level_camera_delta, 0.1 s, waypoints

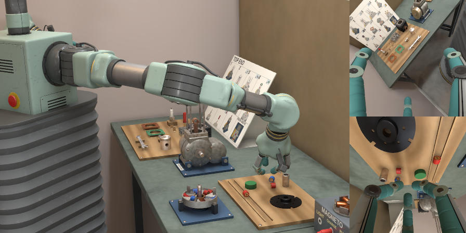R 240 584 1471, -7 85 53, -91 -27 31, 20, tips 0 -18 146, 15 9 146, -16 9 146. L -411 361 2030, 73 66 -16, -21 0 -98, 142, tips 0 82 147, 71 -41 147, -71 -41 147. Base. Camera 669, -1 28 96, 100 4 0

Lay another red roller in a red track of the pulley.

R524518505502502499501t500501500i500500500m501499499 L500500500500500500500 B500500501
